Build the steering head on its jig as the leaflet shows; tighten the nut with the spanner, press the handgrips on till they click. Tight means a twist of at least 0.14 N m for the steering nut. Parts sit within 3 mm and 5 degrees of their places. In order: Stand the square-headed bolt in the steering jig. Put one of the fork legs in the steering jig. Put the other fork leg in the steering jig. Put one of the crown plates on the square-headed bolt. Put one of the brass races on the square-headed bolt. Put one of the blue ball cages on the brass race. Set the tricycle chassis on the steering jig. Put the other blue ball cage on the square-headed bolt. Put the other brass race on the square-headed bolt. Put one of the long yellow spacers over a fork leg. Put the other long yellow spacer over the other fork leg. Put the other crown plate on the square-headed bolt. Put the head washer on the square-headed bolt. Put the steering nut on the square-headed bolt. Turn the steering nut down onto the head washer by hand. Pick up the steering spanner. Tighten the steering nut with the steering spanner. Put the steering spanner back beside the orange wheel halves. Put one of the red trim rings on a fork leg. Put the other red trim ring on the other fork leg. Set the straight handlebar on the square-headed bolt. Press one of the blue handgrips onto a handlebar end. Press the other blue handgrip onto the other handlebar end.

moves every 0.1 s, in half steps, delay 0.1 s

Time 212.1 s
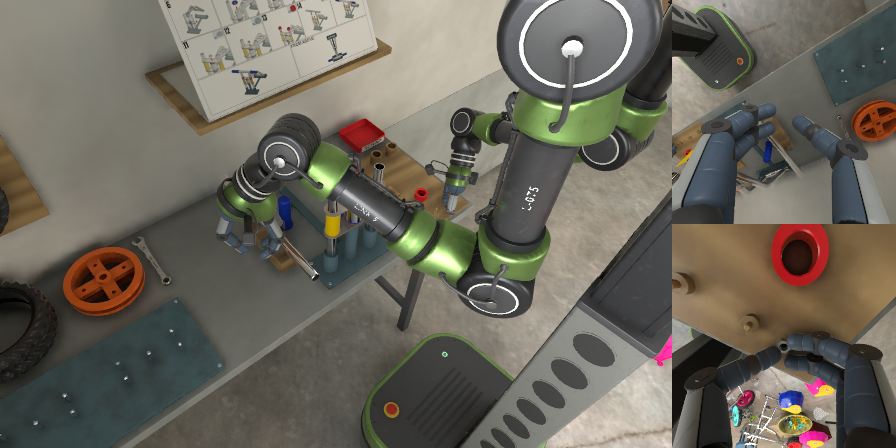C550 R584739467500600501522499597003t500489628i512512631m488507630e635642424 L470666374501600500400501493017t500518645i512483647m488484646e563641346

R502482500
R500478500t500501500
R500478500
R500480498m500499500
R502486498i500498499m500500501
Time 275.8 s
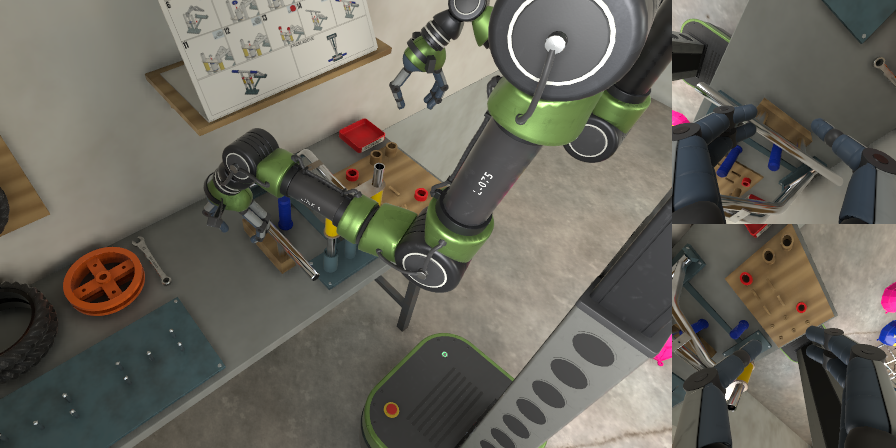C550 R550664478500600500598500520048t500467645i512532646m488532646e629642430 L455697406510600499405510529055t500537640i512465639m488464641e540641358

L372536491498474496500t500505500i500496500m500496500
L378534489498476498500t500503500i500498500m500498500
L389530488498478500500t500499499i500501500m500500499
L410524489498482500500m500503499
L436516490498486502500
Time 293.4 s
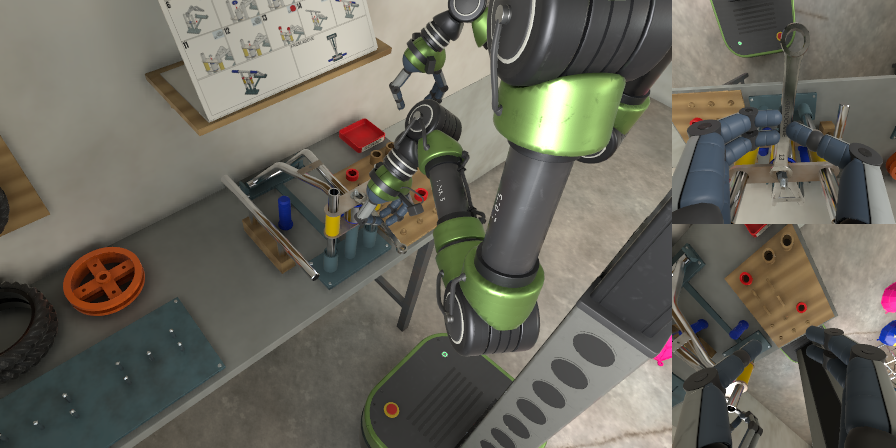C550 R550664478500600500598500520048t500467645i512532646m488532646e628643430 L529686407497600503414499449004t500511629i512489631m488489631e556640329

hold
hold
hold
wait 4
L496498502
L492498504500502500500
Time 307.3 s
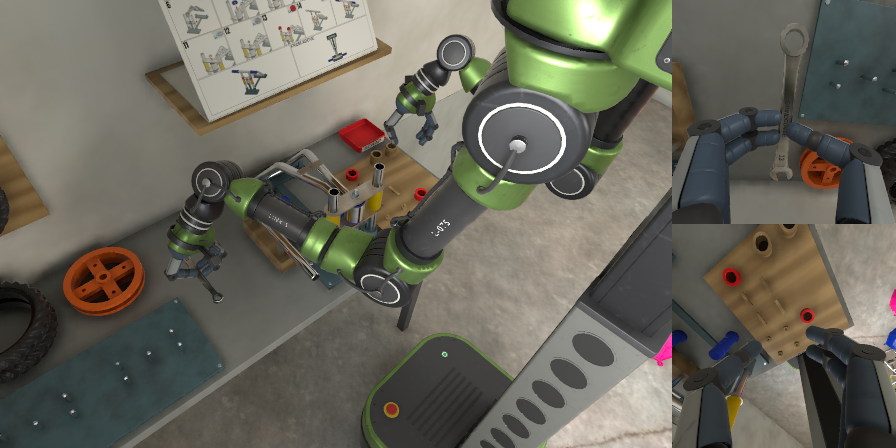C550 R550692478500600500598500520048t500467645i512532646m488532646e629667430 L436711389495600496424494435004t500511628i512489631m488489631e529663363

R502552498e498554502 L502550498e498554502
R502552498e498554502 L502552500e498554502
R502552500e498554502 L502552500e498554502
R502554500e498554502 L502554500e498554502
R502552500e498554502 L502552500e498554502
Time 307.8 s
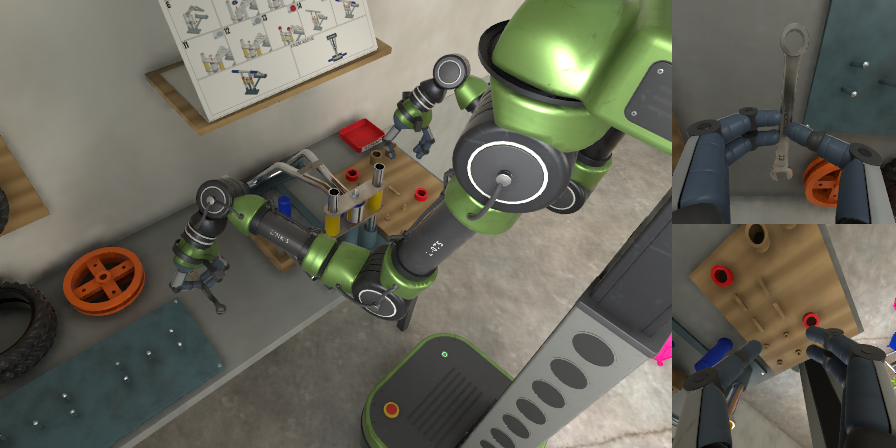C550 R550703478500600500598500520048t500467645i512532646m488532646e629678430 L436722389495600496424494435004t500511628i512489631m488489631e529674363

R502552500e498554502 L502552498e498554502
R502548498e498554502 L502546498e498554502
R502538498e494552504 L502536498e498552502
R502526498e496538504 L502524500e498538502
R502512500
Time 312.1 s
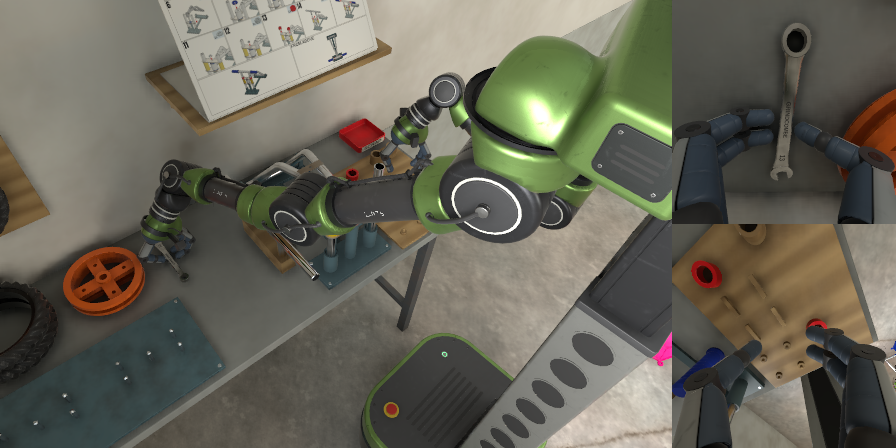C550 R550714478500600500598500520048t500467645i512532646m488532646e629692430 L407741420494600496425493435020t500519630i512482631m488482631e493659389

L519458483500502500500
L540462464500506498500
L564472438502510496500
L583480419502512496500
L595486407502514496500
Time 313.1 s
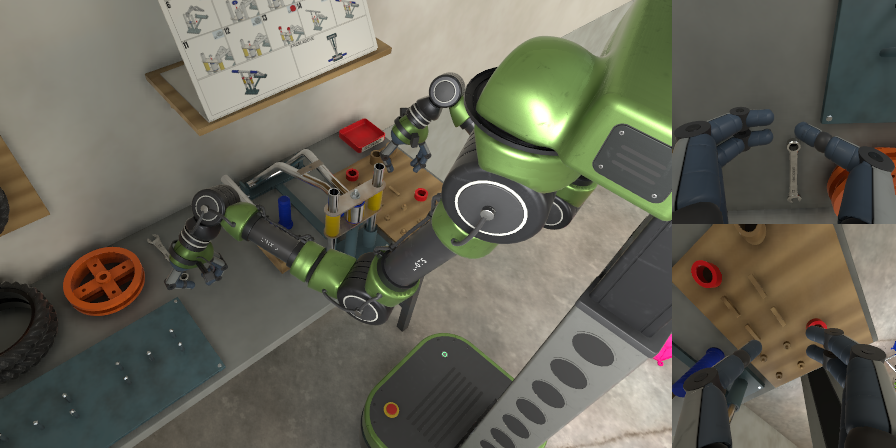C550 R550714478500600500598500520048t500467645i512532646m488532646e629692430 L433733395498600499416498446020t500519630i512482631m488482631e523686366

L566494438500510496500
L547496455500508496500
L528496474
hold
hold
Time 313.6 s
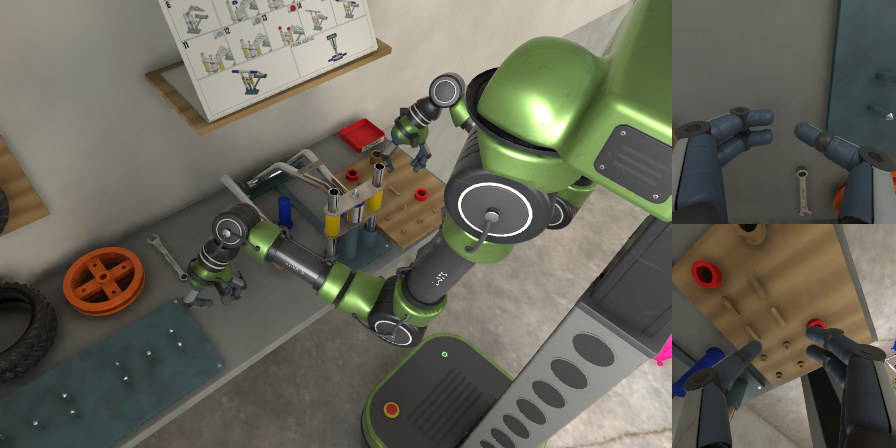C550 R550714478500600500598500520048t500467645i512532646m488532646e628692430 L444732385500600500413500451020t500519630i512482631m488482631e537690358

hold
hold
R502496498 L502496498
R502488498e500490500 L502488500e500490500
R502476498e500478500 L502476500e500478500
R502462500e500462500 L502462500e500462500
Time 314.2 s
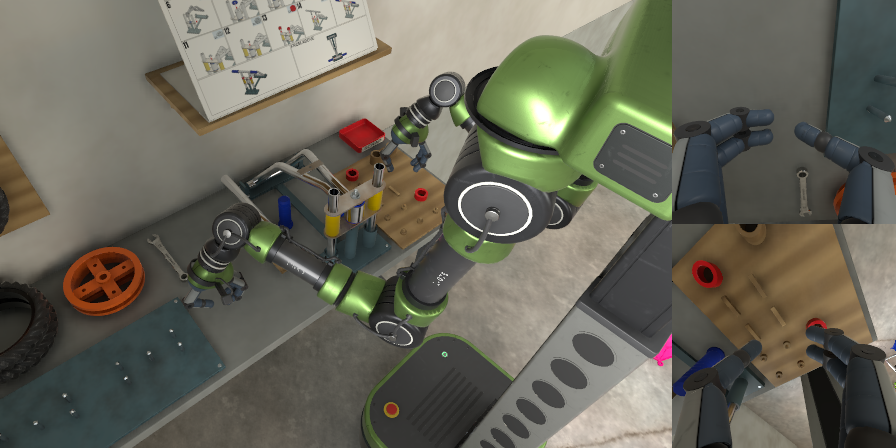C550 R550713478500600500598500520048t500467645i512532646m488532646e628692430 L444731384500600500413500451020t500519630i512482631m488482631e537690358

R502450500e498452502 L502450498e500452500
R502438500e496446504 L502438498e498446502
R502434498e496444504 L502432498e498444502
R502436498e496444504 L502434500e498444502
R502440498e498444502 L502440500e498444502
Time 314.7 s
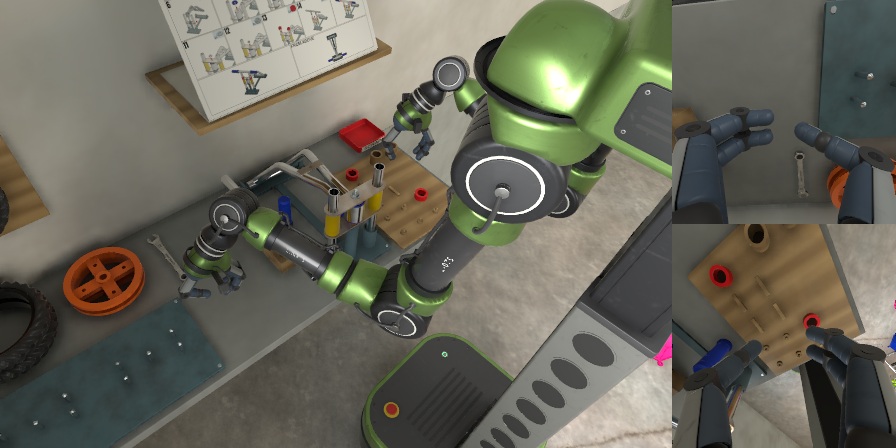C550 R550702478500600500598500520048t500467645i512532646m488532646e628683431 L444720384500600500413500451020t500519630i512482631m488482631e537681358

R502442500e498444502 L502442500e498444502
R502442500e498444502 L502442498e498444500
R502446500e500444500 L502444498e500444500
R502446498e500444500 L502444498e500444500
R502444498e500444500 L502444500e500444500
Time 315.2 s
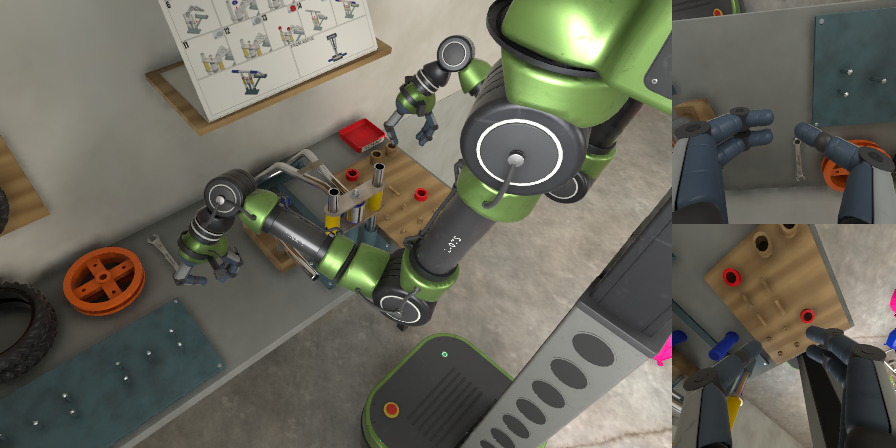C550 R550690478500600500598500520048t500467645i512532646m488532646e628671431 L444708384500600500413500451020t500519630i512482631m488482631e537670358

R502442498e498444500 L502442500e498444500
R502442500e498444502 L502442500e498444502
R502444500e500444500 L502444498e498444500
R502444500e500444500 L502444498e500444500
R502444498e500444500 L502444498e500444500
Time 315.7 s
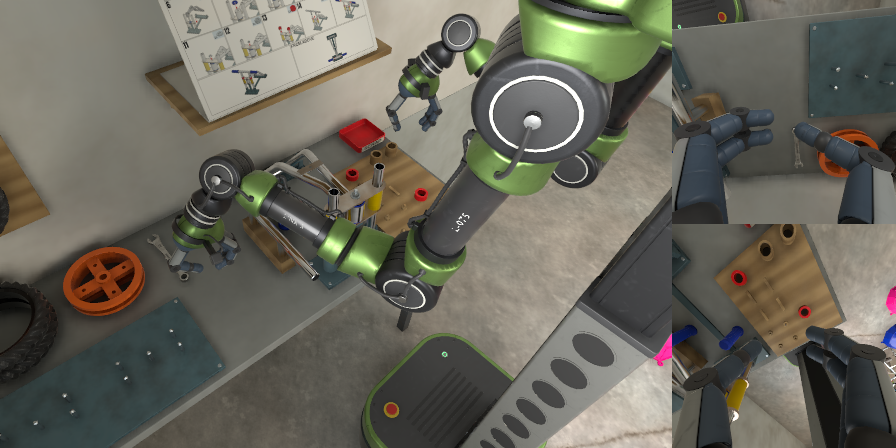C550 R550679478500600500598500520048t500467645i512532646m488532646e628660431 L444697384500600500413500451020t500519630i512482631m488482631e537658358

R502444498e500444500 L502442500e498444500
R502444498e500444500 L502444500e498444502
R502446498e500444500 L502446500e500444500
R502454500e502444498 L502454498e500444500
R504466500e504454498 L502466498e502454500
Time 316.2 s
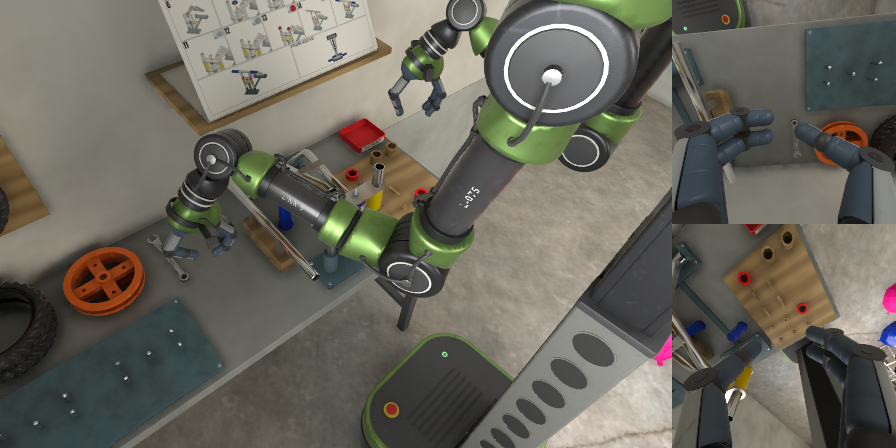C550 R550668478500600500598500520048t500467645i512532646m488532646e628648431 L444686384500600500413500451020t500519630i512482631m488482631e537647358

R504480500 L502480498
hold
hold
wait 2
L502496500t500506506i500495505m500494505
Lt500522515i500479514m500478514
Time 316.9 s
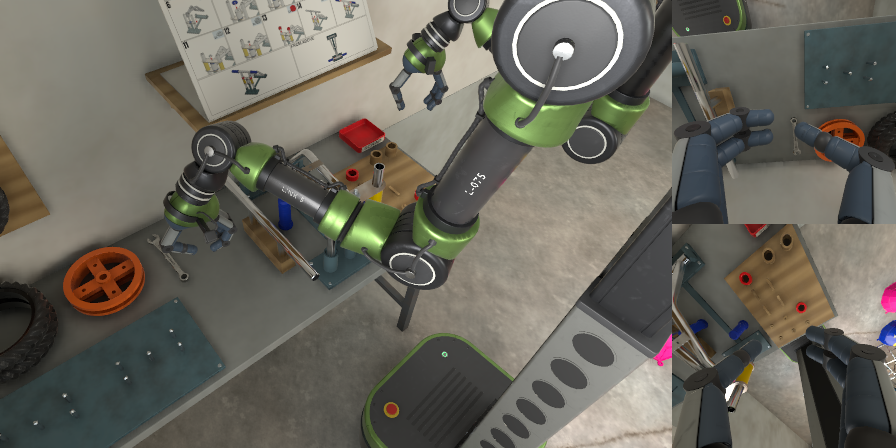C550 R550665478500600500598500520048t500467645i512532646m488532646e629643430 L444683384500600500413500451020t500519630i512482631m488482631e537641357

R502498498 Lt500542517i500459517m500458517
Lt500547509i500453510m500454510
Li500468503m500469503
Lt500517498i500483498m500482497
Lt500507499i500492498m500492498
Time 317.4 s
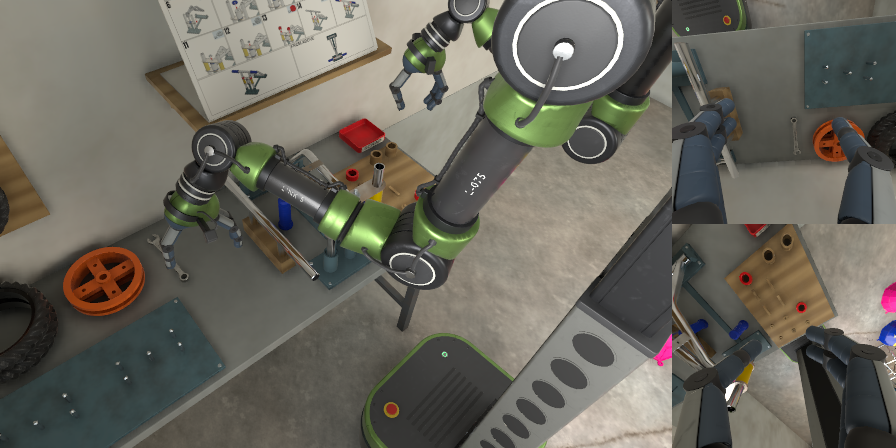C550 R550664478500600500598500520048t500467645i512532646m488532646e629643430 L444682384500600500413500451117t500568647i512434648m488434648e537641358

hold
R500500500 Lt500497500i500502500m500503500
R492518504 Lt500488500i500512500m500512500
R482542507 Li500512500m500512500
R469576514500502502500 Lt500489499i500510499m500510499
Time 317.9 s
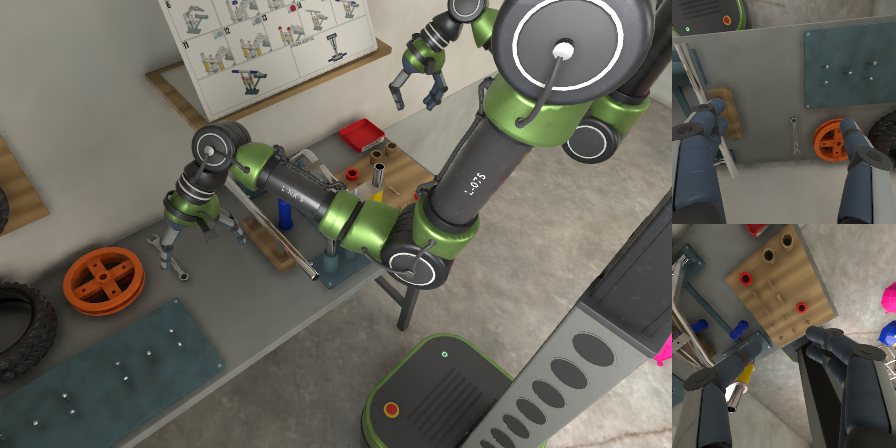C550 R550665478500600500598500520048t500467645i512532646m488532646e628643430 L444682384500600500413500451122t500570646i512432647m488432647e537641358

R459602520 Lt500489499i500511499m500511499
R455622523502504502500 Lt500489500i500511500m500511500
R452630525502504502500 Lt500488500i500512500m500512500
R452632525 Lt500487500i500513500m500513500
R452632527500504504500 Lt500488500i500512500m500512500
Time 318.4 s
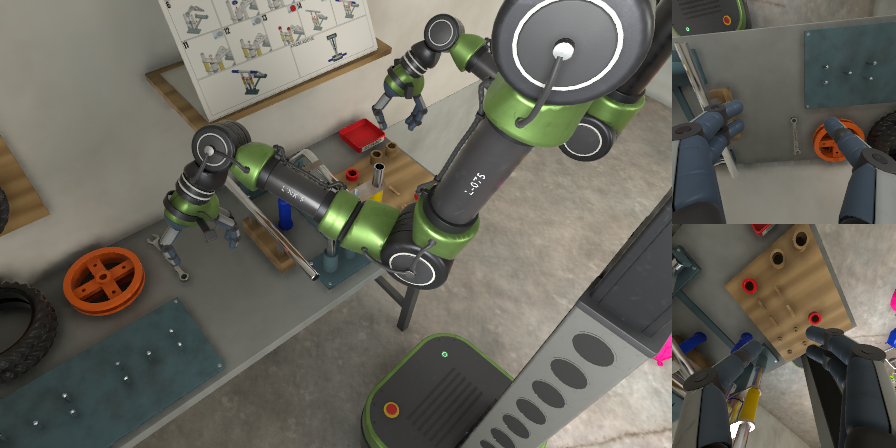C550 R542685482500600500598500518048t500467645i512532646m488532646e626642432 L444682384500600500413500451086t500552645i512450647m488450647e537641358

R448630529 Lt500488500i500512500m500512500
R440624531500504502500 Lt500488500i500512500m500512500
R432614532502506500500 Lt500488500i500512500m500512500
R424600532502506500500 Lt500498500i500502500m500502500
R432576526502506500500 Lt500494499i500504499m500504499
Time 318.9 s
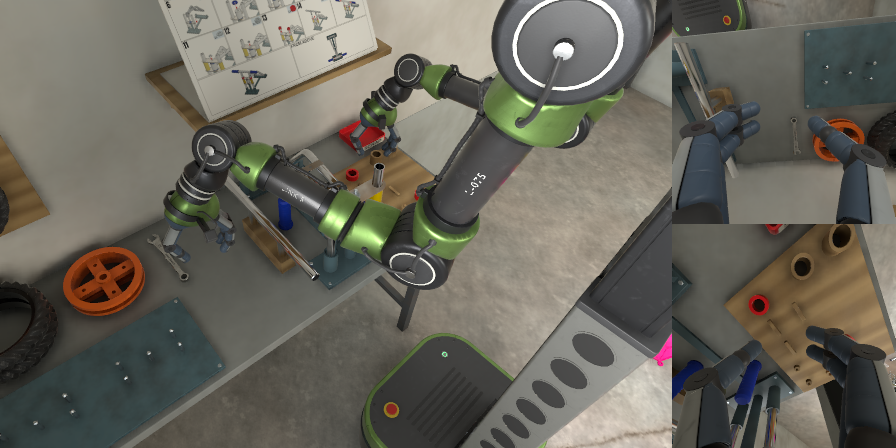C550 R530711488500600500599500516048t500467645i512532646m488532646e615640440 L444682384500600500413500451049t500534646i512468647m488468647e537641358

R445552519 Lt500499500i500501500m500501500
R467528510502502500500 Lt500495500i500504500m500504500
R484512503 Lt500498500i500501500m500501500
Lt500498500i500501500m500501500
Lt500494498i500505499m500505499
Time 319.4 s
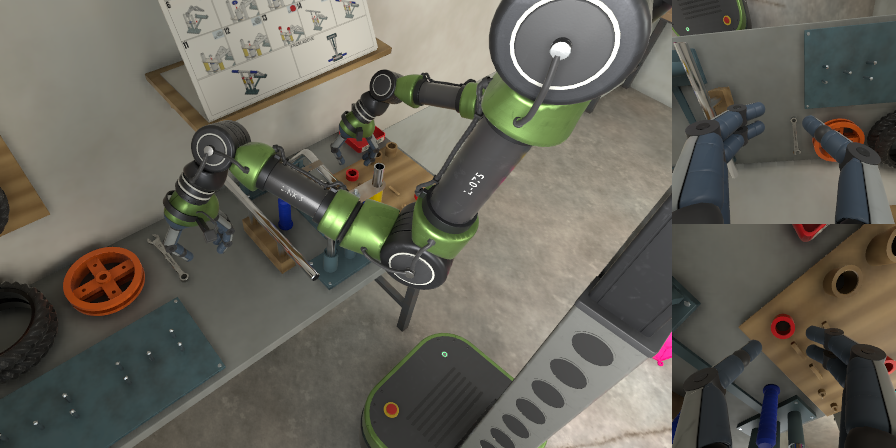C550 R519722492500600500599499513048t500467645i512532646m488532646e603636448 L444683385500600500413500451040t500529645i512471646m488471646e537641357

Lt500499500i500501500m500501500
Lt500496500i500503500m500503500
Lt500503501i500499501m500499501
hold
R502498502 L502498500
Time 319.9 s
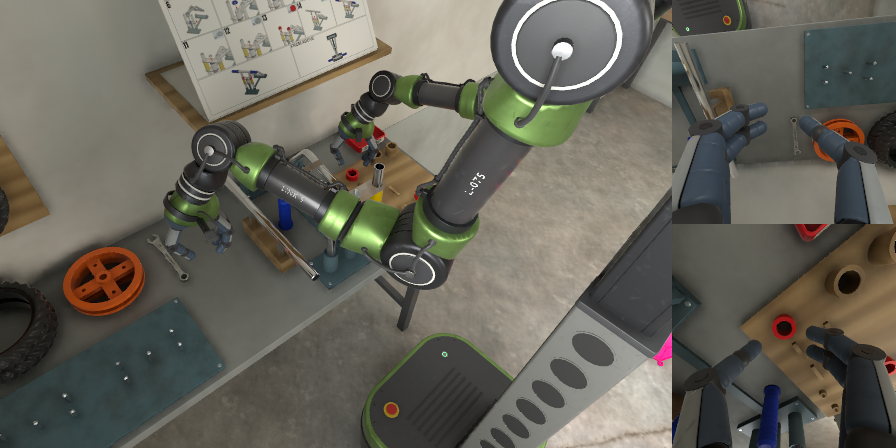C550 R519723492500600501599500513048t500467645i512532646m488532646e603636448 L444682384500600500413500451036t500526645i512474646m488473646e537641357

L502498500
hold
hold
R502514500
R500530500498502500500t500503500i500497500m500498500
R500540500t500500501i500500501m500500501
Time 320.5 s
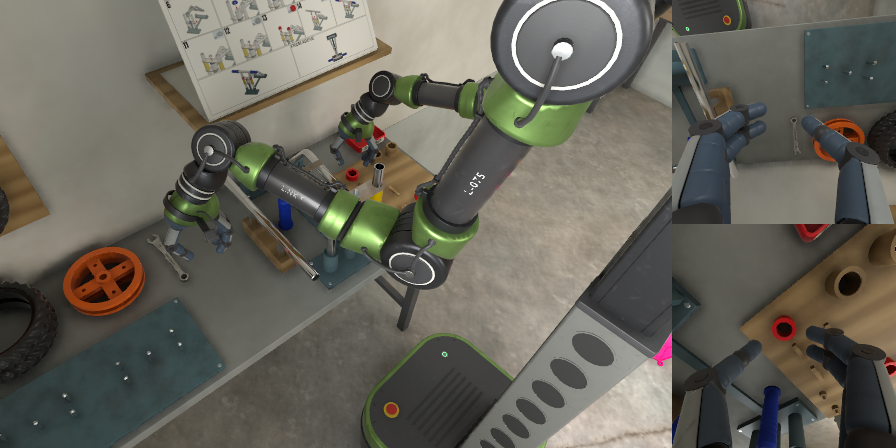C550 R519724493500600501599500513048t500467645i512532646m488532646e602635448 L444682385500600500413500451038t500528645i512473647m488473647e537641358

R500542500t500503500i500497500m500498500
R500538500t500500501i500501500m500499500
R500534500t500504500i500495500m500496500
R502530500t500505500i500495500m500495500
R502526498t500506499i500495500m500495500
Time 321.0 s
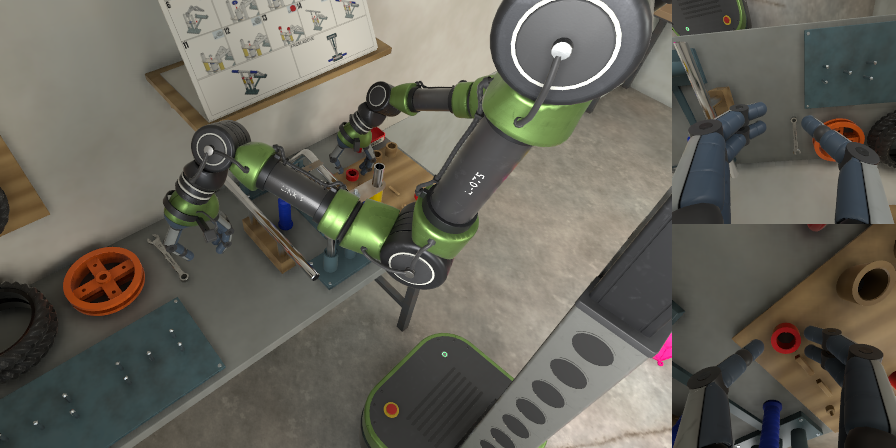C550 R519732493500600500599500512042t500470646i512529647m488529647e597632452 L444682385500600500413500451038t500528645i512473647m488473647e537641358

R502518498t500506500i500494500m500495500
Rt500505500i500495500m500495500
Rt500505500i500495500m500495500
Rt500501500i500499500m500499500
Rt500504499i500497499m500498499
Rt500507497i500495498m500495498
Rt500510497i500493498m500493498
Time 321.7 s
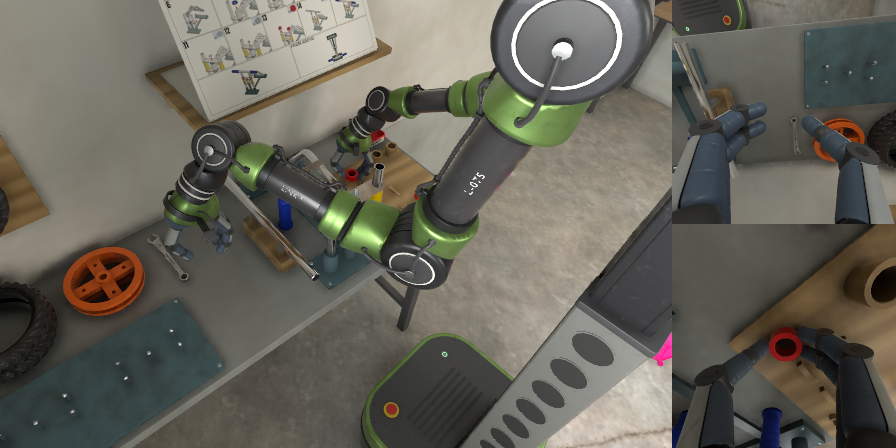C550 R519735493500600500599500512030t500476646i512523647m488524647e594631454 L444682385500600500413500451038t500528645i512473647m488473647e537641358

R502496500t500509497
R504484500i500493498
R504472500
R504466498
R502466498
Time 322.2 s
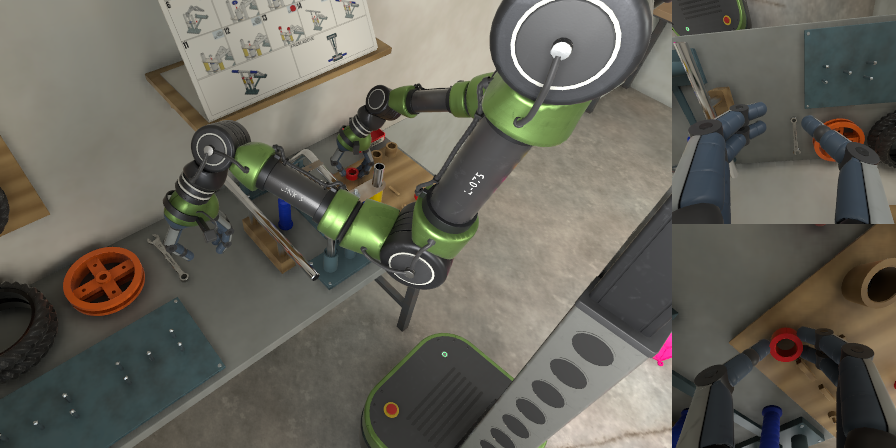C550 R519734493500600500599500512028t500478645i512522647m488524646e596632453 L444683385500600500413500451038t500528645i512473647m488473647e537641358

R502476498
hold
R502494500
R502496500
hold
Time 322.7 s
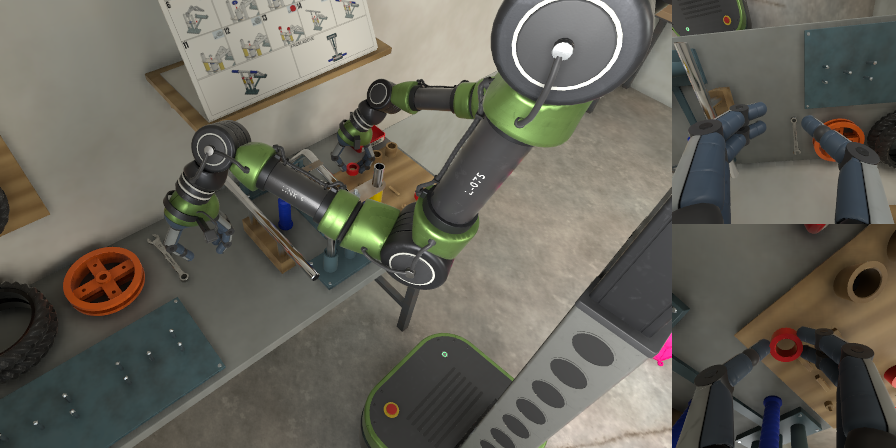C550 R519729493500600500599500512028t500478645i512522646m488524646e599633451 L444682385500600500413500451038t500528645i512473647m488473647e537641358

hold
R501484482500496502500
R502468462500492502500
R500444436502488500500
R499424418502486500500 L502498498
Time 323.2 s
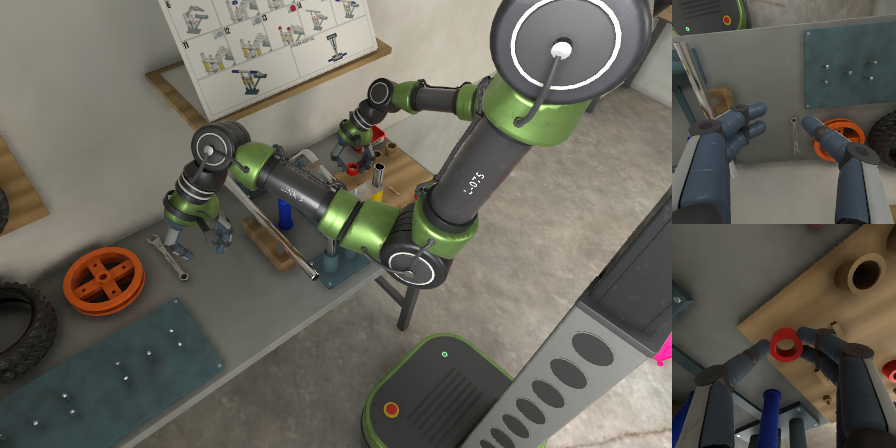C550 R518726489500600500599500515028t500478645i512522646m488524646e601635449 L444682385500600500413500451038t500528645i512473647m488473647e537641358

R497410408502486500500
R498402404500488500500
R495398406500488500500
R493396407500490500500
R491396409500490500500
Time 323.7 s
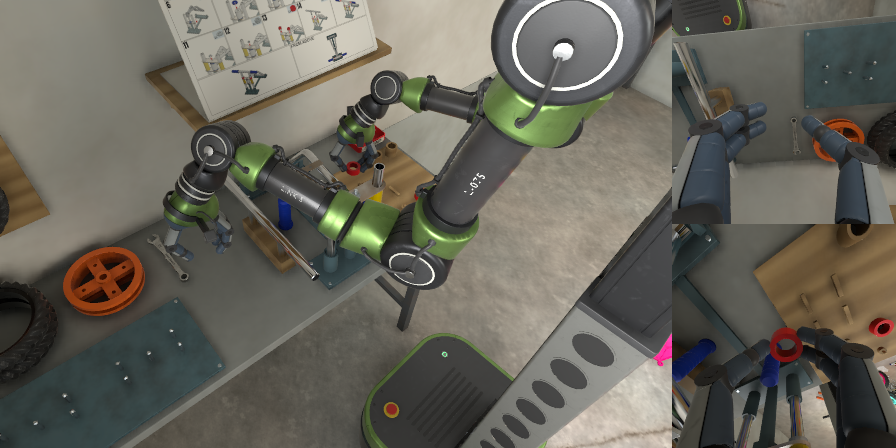C550 R517708471499600501597500524028t500478645i512522646m488524646e611640438 L444682384500600500413500451038t500528645i512473647m488473647e537641358

R489396411498492500500
R487396409498492500500
R485398409498492500500
R483400407498492500500
R482402403498492500500
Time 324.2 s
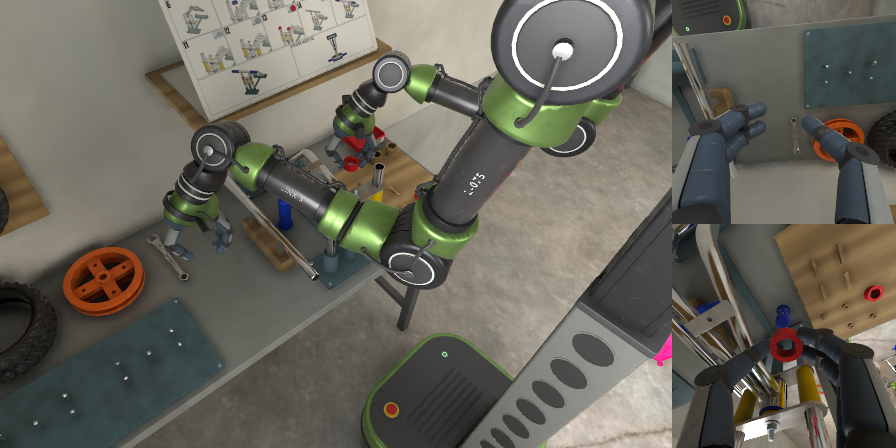C550 R514687453499600501595500530028t500478645i512522646m488524646e614641433 L444682384500600500413500451038t500528645i512473647m488473647e537641358

R480406399498490500500
R478412395498488500500
R476424390498486500500
R472434386498484500500
R472450388498484500500
